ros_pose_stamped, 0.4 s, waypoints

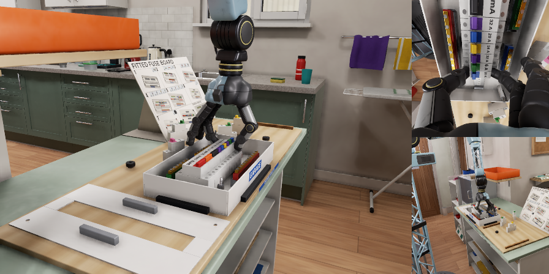R 467 -280 86, 1 0 -100, 88 -48 1, 38, tips 0 -32 174, 30 94 176, 0 29 177, -30 95 176. Camera 584 564 352, -7 -96 -29, -100 7 2
pose: {position: {x: 0.4669, y: -0.2803, z: 0.0863}, orientation: {x: 0.860, y: 0.511, z: 0.003, w: 0.004}}
gripper: {position: 0.0380}
thumb: {thumb_x: 0.0000, thumb_y: -0.0318, thumb_z: 0.1742}
index: {index_x: 0.0303, index_y: 0.0942, index_z: 0.1761}
middle: {middle_x: 0.0000, middle_y: 0.0294, middle_z: 0.1768}
ring: {ring_x: -0.0303, ring_y: 0.0953, ring_z: 0.1757}

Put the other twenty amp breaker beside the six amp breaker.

pose: {position: {x: 0.4674, y: -0.2805, z: 0.0906}, orientation: {x: 0.860, y: 0.510, z: 0.007, w: 0.008}}
gripper: {position: 0.0230}
thumb: {thumb_x: 0.0000, thumb_y: -0.0039, thumb_z: 0.1643}
index: {index_x: 0.0303, index_y: 0.0943, index_z: 0.1760}
middle: {middle_x: 0.0000, middle_y: -0.0127, middle_z: 0.1578}
ring: {ring_x: -0.0303, ring_y: 0.0950, ring_z: 0.1759}
